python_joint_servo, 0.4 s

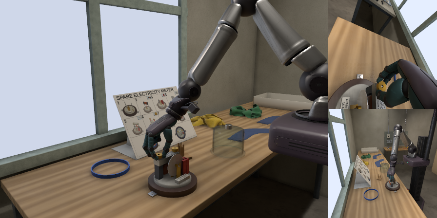R joints -8 42 30 112 -35 -2 -1, 429 317 114, 0 0 -100, 48 88 0, 15, tips 13 32 124, 24 59 124, 5 64 125, -10 43 56, -22 41 51. Torso joints 735. Base. Camera -126 844 439, 69 -69 -21, -71 -71 -2
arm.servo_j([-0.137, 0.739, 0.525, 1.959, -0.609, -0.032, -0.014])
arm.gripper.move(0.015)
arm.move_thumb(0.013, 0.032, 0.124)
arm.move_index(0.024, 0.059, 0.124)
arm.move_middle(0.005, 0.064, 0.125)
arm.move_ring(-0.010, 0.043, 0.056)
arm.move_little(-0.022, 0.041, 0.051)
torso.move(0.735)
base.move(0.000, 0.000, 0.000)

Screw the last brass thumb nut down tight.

arm.servo_j([-0.581, 0.639, 0.074, 2.010, -0.274, -0.156, 0.136])
arm.gripper.move(0.000)
arm.move_thumb(0.020, 0.056, 0.115)
arm.move_index(0.022, 0.052, 0.121)
arm.move_middle(0.006, 0.051, 0.119)
arm.move_ring(-0.011, 0.043, 0.055)
arm.move_little(-0.021, 0.041, 0.051)
